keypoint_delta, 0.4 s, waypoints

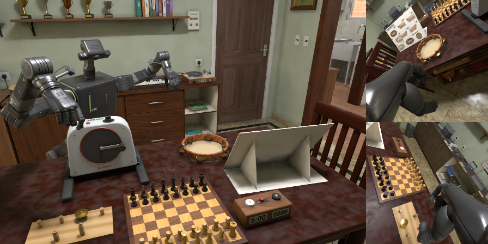R -376 340 777, 0 100 0, 83 0 -56, 33, tips 15 14 109, 15 80 111, 6 43 74, -10 40 66, -21 39 60. L -94 439 1613, 0 100 0, -52 1 86, 52, tips 15 -14 124, 21 -80 126, 4 -80 125, -13 -81 122, -28 -83 109. Base. Camera 1450, -1 38 92, 100 2 0

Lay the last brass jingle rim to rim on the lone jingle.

R500500500497500503505500498t500500500i500500500m499500500r500501500l501500500 L501500500497501504501501497t500500500i500500500r500500500l500500500 B484420536
